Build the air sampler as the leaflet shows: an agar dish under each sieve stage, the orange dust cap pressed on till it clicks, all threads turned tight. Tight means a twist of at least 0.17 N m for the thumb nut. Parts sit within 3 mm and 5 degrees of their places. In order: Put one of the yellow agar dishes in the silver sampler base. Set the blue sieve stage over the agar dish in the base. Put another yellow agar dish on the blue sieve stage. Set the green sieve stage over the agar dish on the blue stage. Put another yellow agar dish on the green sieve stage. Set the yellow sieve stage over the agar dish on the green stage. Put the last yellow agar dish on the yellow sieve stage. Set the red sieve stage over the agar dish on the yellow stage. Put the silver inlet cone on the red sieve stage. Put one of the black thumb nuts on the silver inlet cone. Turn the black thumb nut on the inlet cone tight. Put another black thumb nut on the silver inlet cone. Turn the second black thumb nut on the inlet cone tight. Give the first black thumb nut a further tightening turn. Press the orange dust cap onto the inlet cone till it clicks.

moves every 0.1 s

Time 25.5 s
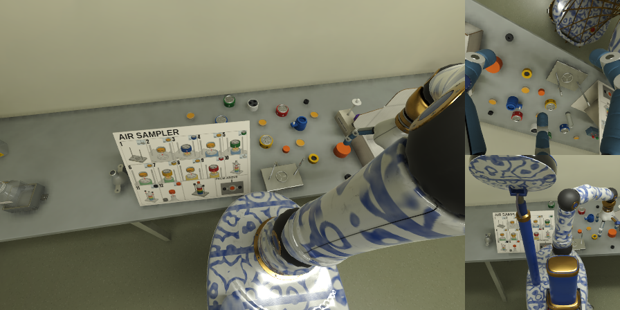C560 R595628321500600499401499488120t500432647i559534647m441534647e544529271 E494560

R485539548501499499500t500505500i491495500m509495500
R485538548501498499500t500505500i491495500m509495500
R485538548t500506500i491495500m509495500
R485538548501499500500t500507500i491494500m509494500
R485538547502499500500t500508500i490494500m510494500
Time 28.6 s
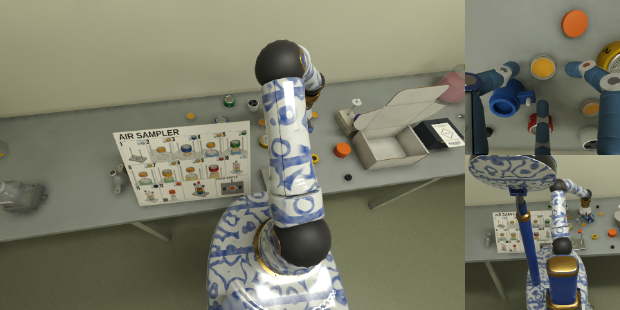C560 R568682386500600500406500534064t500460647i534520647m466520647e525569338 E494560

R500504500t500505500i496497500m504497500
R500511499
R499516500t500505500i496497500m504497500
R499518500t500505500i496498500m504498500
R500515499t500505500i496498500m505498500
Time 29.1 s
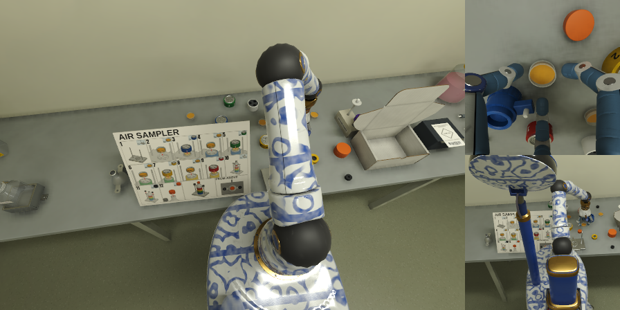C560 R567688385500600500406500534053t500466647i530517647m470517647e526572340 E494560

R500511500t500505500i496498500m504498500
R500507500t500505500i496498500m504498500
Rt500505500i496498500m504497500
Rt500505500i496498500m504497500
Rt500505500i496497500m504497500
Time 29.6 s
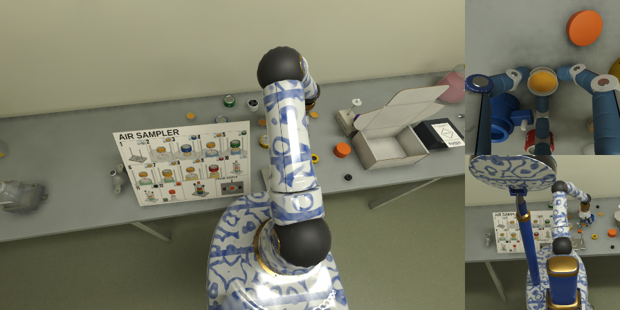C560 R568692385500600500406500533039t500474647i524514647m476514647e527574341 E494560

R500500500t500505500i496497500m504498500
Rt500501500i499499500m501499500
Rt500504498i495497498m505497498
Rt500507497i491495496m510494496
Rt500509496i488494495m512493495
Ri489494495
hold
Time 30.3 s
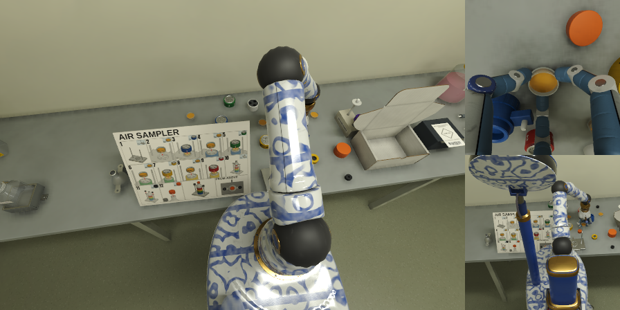C560 R568692385500600500406500533034t500477646i522513646m478513647e527574341 E494560

R499494498
R498483494
R495470483e490475484
R490461470e486464473
R486456461e486457463
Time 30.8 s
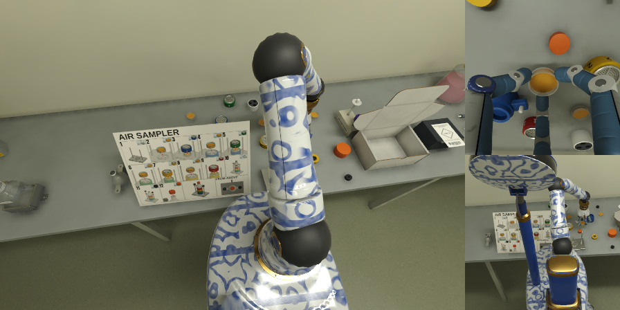C560 R564677376500600501406500534034t500476646i522513646m478513647e523563333 E494560

R486455456e488456457
R485455454e490457451
R485455454e493460445
R485455454498499500500e499463439
R484455454e509465430
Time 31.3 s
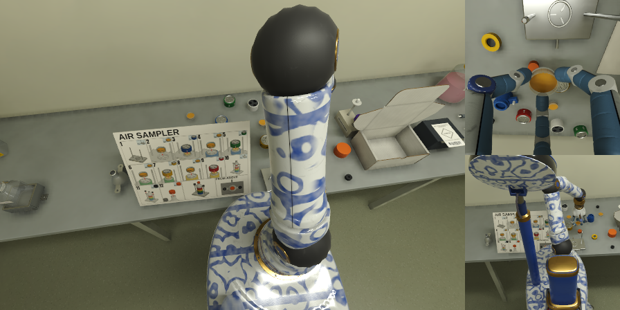C560 R556653351500600501406500533034t500476646i522513646m478513647e520539304 E494560

R486463459e520471433
R490476468e529481447
R492484475
R493491480
R496505487
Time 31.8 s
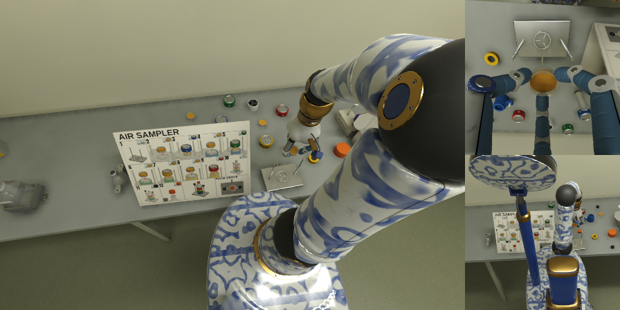C560 R551643336500600500406499533034t500476646i522513646m478513647e542529275 E494560

R498513495
R498509500
hold
hold
R500500500
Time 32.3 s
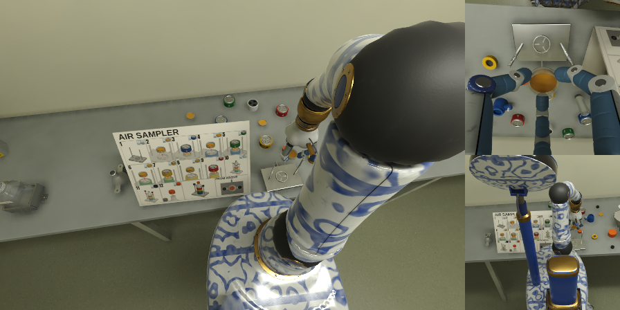C560 R551646336500600499406500533034t500476646i522513646m478513647e534529278 E494560

R499503500
R501512500
R501525500
R501539499
R502548498
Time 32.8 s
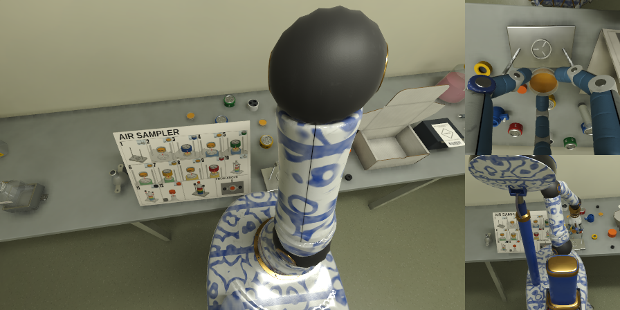C560 R551660335500600499406500533034t500476646i522513646m478513647e523533290 E494560

R503551498e494521553
R502546498e504521547
R501534498e509516533
R500522498e510510520
R500509499e506504508
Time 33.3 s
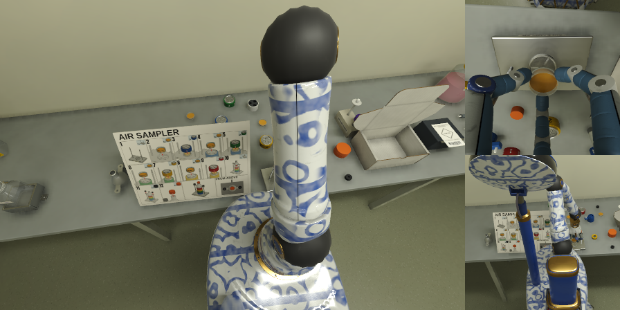C560 R552679334500600499406501533034t500476646i522513646m478513647e523543312 E494560

Re502501501
hold
hold
hold
R500506502i490495496m512493494
R501512503
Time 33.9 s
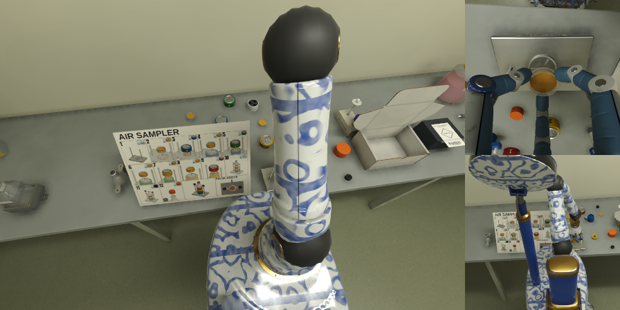C560 R552680335500600500405500533034t500476646i522513646m478513647e524544314 E494560

R501514502
R500513500
R500510499
R500506500
R500505500
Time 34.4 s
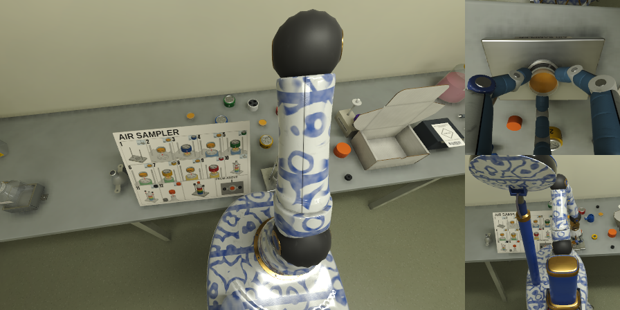C560 R552686335500600500406500533034t500476646i522513646m478512646e528547319 E494560

R500505500
hold
hold
R500500500500501500500t500506498i492496497m508495497
Rt500502499i497499499m503498499
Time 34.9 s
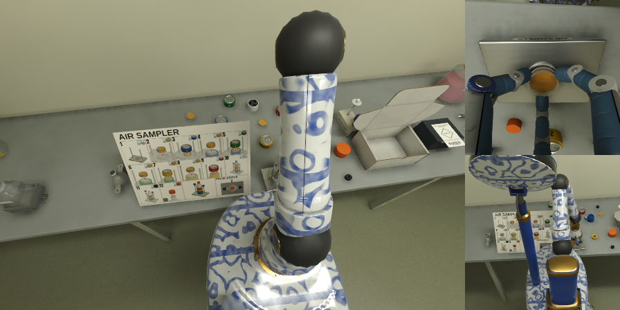C560 R552688335500600500406500533034t500476646i522513646m478512646e529548320 E494560

R500499500501501500500t500499500i501500500m499500500
R500497500t500499500i501501500m499501500
R501487500500500500500t500498500i502501500m499501500
R500475500500499500500t500498500i502501500m498501500
R499460501t500494500i505503500m495503500e476480464
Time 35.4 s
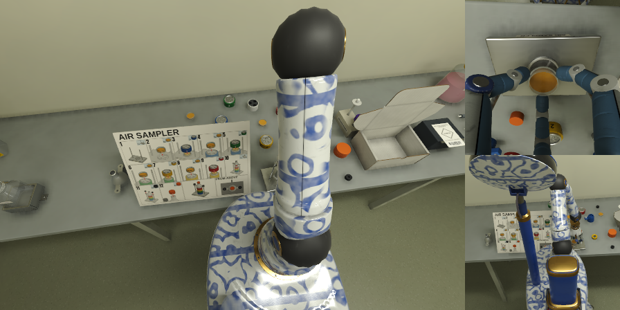C560 R552682335500600501406500534039t500473646i525514646m476514646e527544315 E494560

R500447501t500488500i509506500m490506500e478475451
R500440501t500484500i513508500m487508500e491473441
R500439501t500482500i516509500m484509500e507475436
R500445503i511506500m489507500e521481443
R500455509e531488459
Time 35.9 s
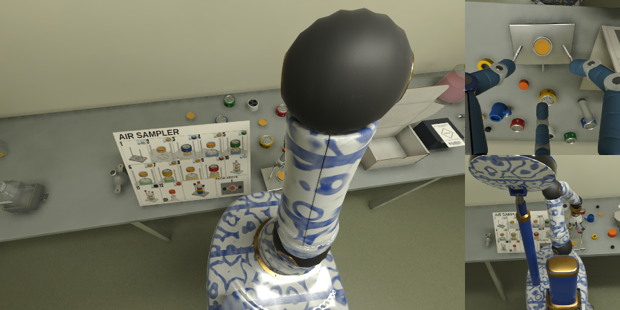C560 R552651336499600501406499533078t500453647i541524647m459523647e526531284 E494560

R499471523e502498495
R497487537e468510530
R494502550e458520552
R494512558e466528560
R494516560
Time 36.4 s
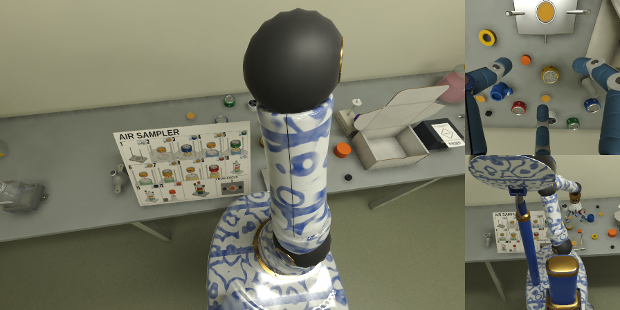C560 R550646357500600499406500534083t500450647i543525646m457525646e516538299 E494560

R491517560
R485517558501501501500
R478517556e487534538
R470517550
R462518543
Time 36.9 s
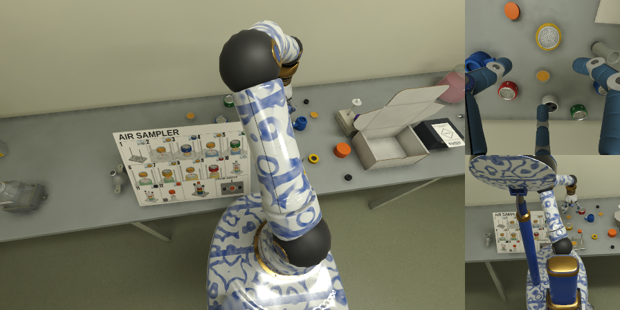C560 R540655387500600499406500534083t500450647i543525646m457525646e508556323 E494560

R454517536502501500500
R447517530
R442516522e476525506
R441515517e476524503
R441514514e478523502
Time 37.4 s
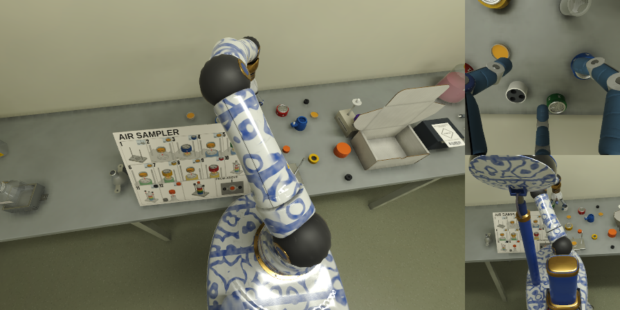C560 R511664402500600499406501535083t500450647i543525646m457525646e497571329 E494560

R443515513e481525503
R450520511e485526505
R462523508e489525506
R478523505501501501500
R492521502
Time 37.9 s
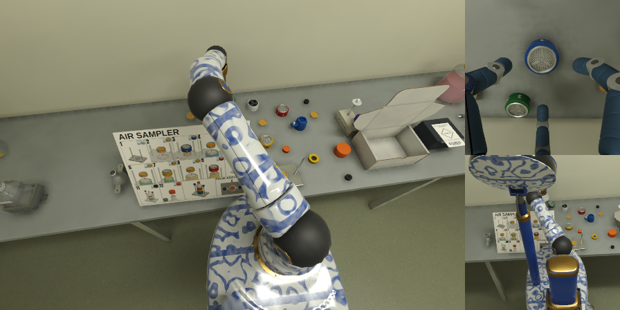C560 R488676407500600500407500536083t500450647i543525646m457525646e490585331 E494560

R499513500
hold
hold
hold
R502503498t500503500i498499500m502498500
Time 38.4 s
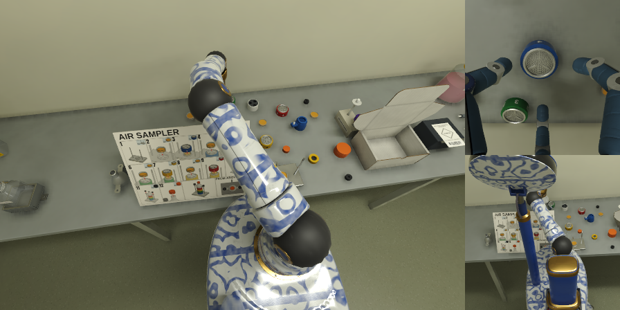C560 R488679408500600500407500536083t500450647i543525646m457525646e490586332 E494560

R504506495t500505500i496498500m504497500
R504509495t500505500
R503512496t500505500i496498500m504498500
R502515497t500505500i496497500m504498500
R501516498t500505500i496497500m504498500
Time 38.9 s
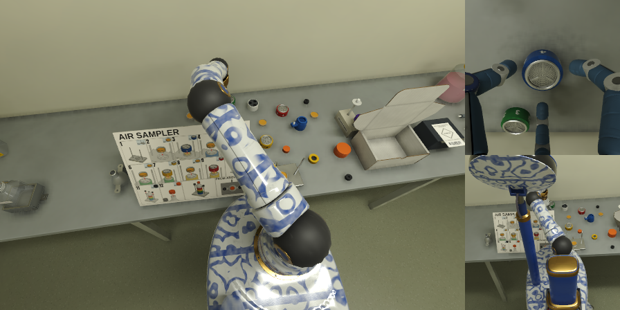C560 R489685405500600500407500536071t500457647i538522646m462522647e489587332 E494560

R501513499t500505500i496497500m504498500
R500509500t500505500i496498500m504498500
R500504500t500505500i496498500m504498500
R500502500t500505500i496498500m504497500
Rt500505500i496498500m504497500
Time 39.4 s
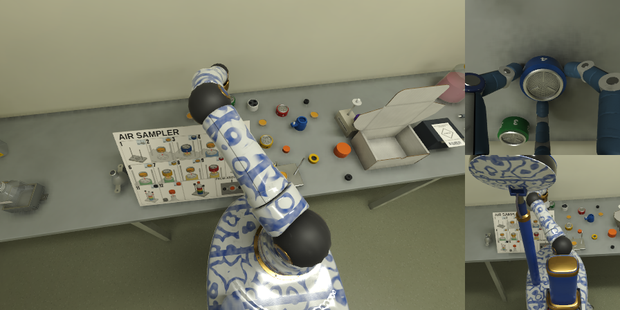C560 R489689405500600500407500536058t500465647i533519647m467519647e489589333 E494560

Rt500505500i496498500m504497500
Rt500499500i501500500m504498500
Rt500503499i497498499m503499499
Rt500506498i492495498m507496498
Rt500511497i487493496m510494496
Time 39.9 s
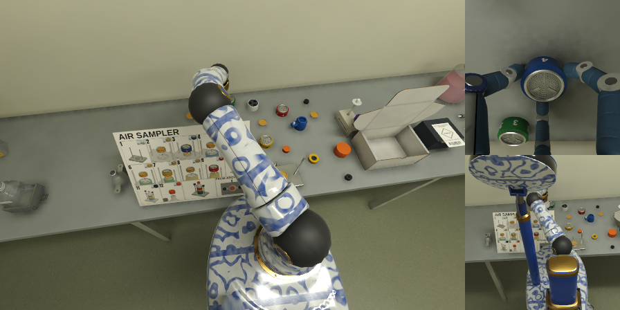C560 R489690405500600500407500536053t500467647i531518647m470517646e489589333 E494560

R501498500i488493496m511494496
R505490499
R512481497m510494497e501486496
R529476494500499500500e506478495
R545475491i489492497e514472497
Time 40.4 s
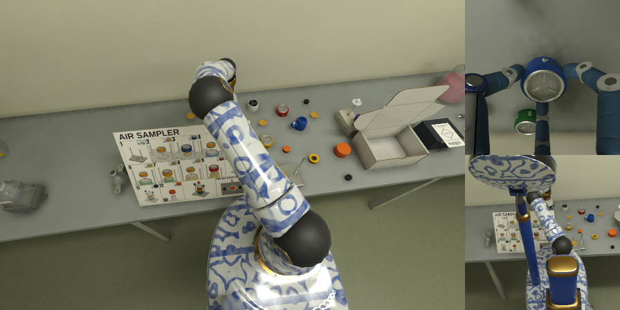C560 R499682403500600501406499535052t500467646i531518646m470517646e491583331 E494560

R556475489e520470498
R560476487e523472499
R559477485e523474498
R558476482499499499500e523474495
R554474475e522471490
